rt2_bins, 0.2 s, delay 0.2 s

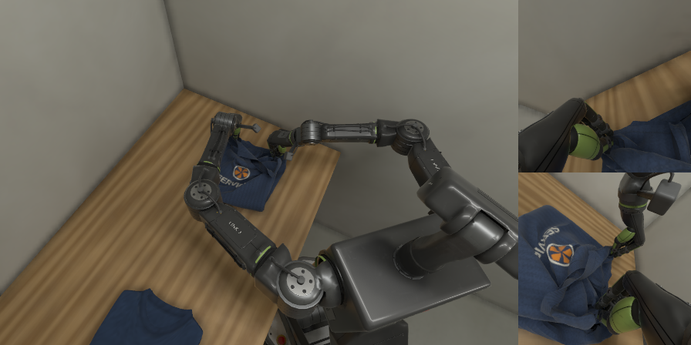R 549 73 66, 0 0 -100, 78 62 0, 0, tips 13 38 124, 22 48 125, 2 49 125, -13 47 122, -28 49 110. L 677 198 65, 0 1 -100, -91 42 0, 0, tips 15 -38 125, 21 -50 126, 4 -49 125, -13 -48 122, -28 -49 109. Base. Camera -4 356 984, 46 -19 -87, -28 -96 5

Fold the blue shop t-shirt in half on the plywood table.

0 129 127 125 128 128 128 255 128 128 128 128 128 128 128 128 128 128 128 128 128 128 128 129 126 125 128 128 128 255 128 128 128 128 128 128 128 128 128 128 128 128 128 128 128 128 128 128
